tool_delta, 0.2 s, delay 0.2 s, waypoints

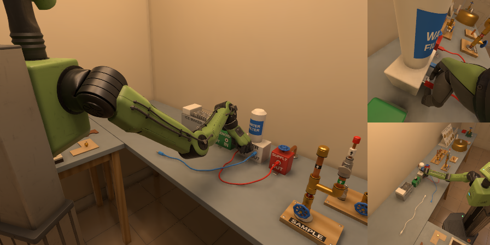R 272 522 875, 6 95 31, 69 19 -70, 14, tips 17 26 106, 17 68 108, 6 43 73, -10 41 65. Base. Camera 567, 0 40 92, 100 0 0

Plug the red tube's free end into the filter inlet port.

R491496477500500500501t500500500i500500500m500500500r500500500 B500500500
